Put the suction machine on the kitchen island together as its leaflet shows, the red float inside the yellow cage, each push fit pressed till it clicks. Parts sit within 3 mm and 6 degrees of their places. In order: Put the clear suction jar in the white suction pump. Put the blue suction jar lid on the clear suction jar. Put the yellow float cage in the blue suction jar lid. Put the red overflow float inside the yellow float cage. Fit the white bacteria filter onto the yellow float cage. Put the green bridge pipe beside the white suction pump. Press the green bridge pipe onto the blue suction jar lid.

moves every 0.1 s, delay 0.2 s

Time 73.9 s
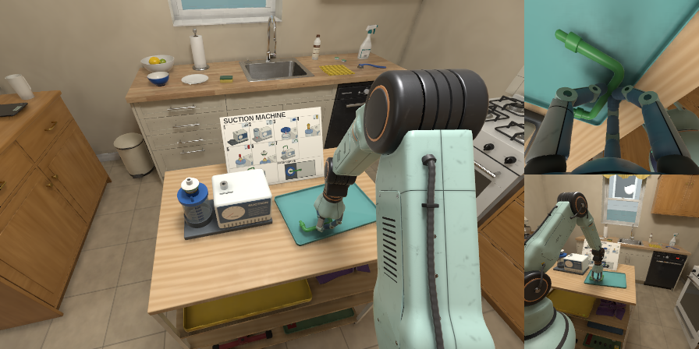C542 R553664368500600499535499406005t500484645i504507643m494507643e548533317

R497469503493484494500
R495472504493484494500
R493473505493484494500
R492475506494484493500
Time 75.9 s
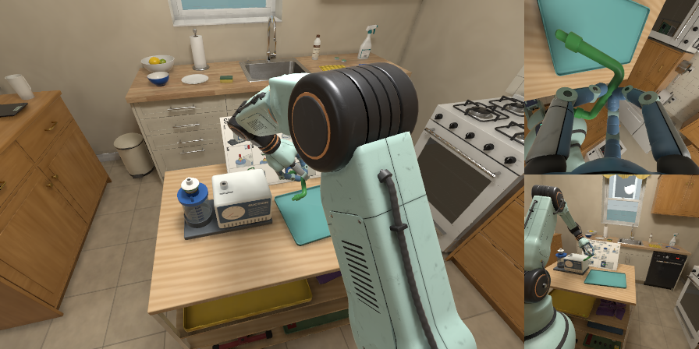C542 R530617380566575507576435497005t500484645i504507643m494507643e523530307

R481491504501485490500
R480491503502484490500
R480491502503484490500
R480492502504485490500
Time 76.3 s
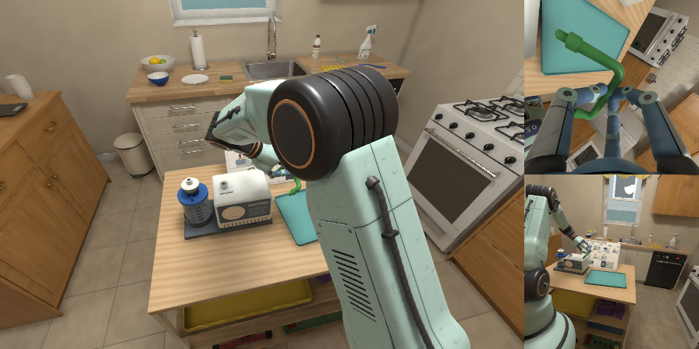C542 R522612383573564524563423512005t500484645i504507643m494507643e518530304

R479492502504485490500
R479493502505485490500
R479493501505485490500i473480472
R478494501506484490500
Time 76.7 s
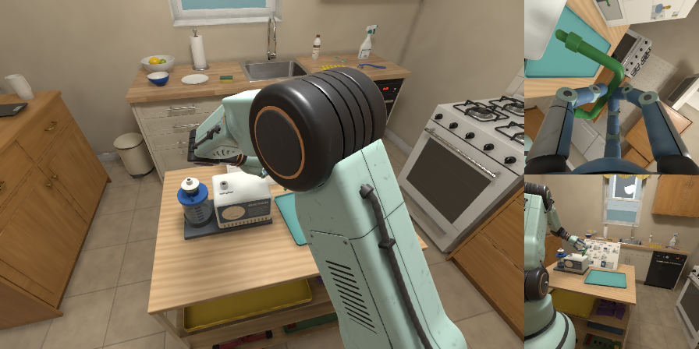C542 R513608384574551545547414520005t500484645i504507643m494507643e513529301

R478494500506484491500
R478494499507485492500
R477495499507485492500
R476496499508485492500
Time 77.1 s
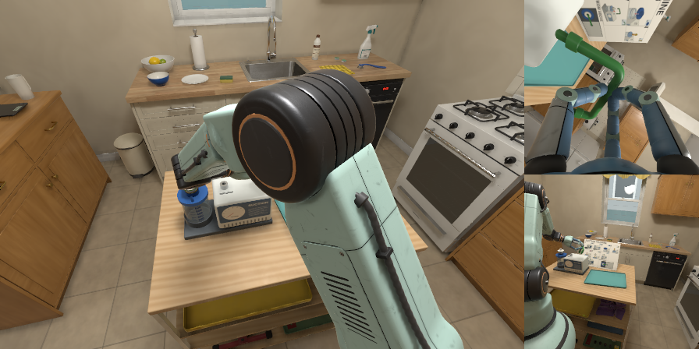C542 R503605385567535566529407521005t500484645i504507643m494507643e510528297

R476496498508485492500
R474497497508484493500
R474499496509484493500
R473502494510485494500
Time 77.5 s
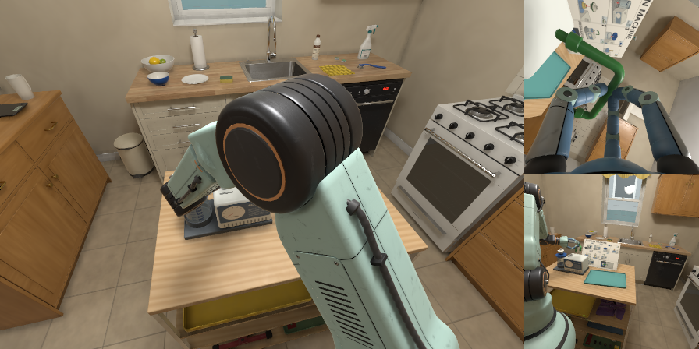C542 R492602385553519583514402514005t500484645i504507643m494507643e506529295

R473506494509485495500
R480511495507488496500
R489514496506491497500
R495510498
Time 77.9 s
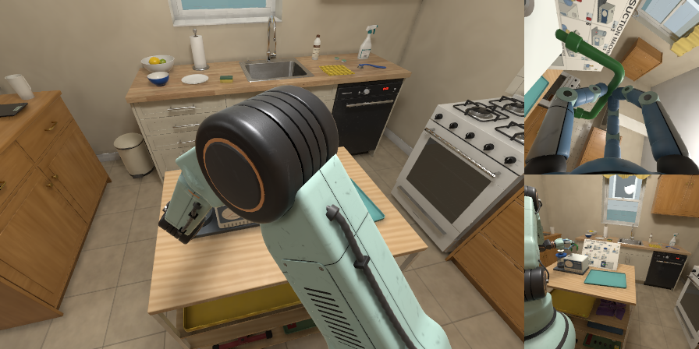C542 R480603383534504594503400503005t500484645i504507643m494507643e502531294

hold
hold
hold
hold
R500505501501500498500
